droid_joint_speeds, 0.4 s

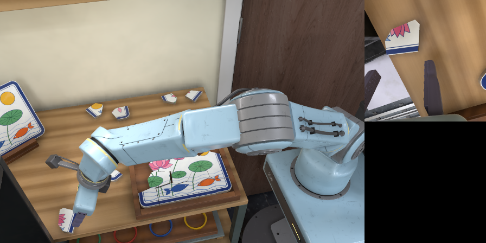R joints -27 49 -45 88 38 41 147, 713 -5 912, 41 -9 -91, -21 -98 0, 63. Torso joints 469. Base. Camera 568 486 1648, -14 -67 -73, -98 21 -1

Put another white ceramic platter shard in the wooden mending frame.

[0.00, 0.31, -0.16, -0.33, -0.05, 0.23, 0.45, 0.12, 0.000, 0.000, 0.000, 0.000]
